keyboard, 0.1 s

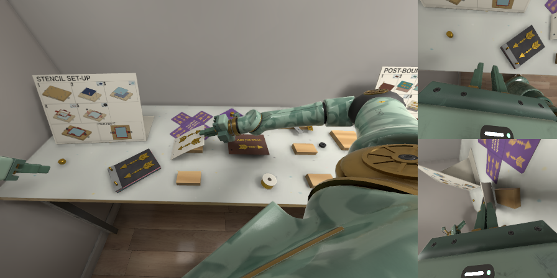R -24 440 438, -88 44 18, 45 89 0, 1. L -478 366 226, 8 88 47, 98 0 -17, 19. Base. Head -34 47. Camera 537, 0 73 68, 100 0 0

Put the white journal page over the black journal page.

R> a18 r4 s3 q3 j2 x1
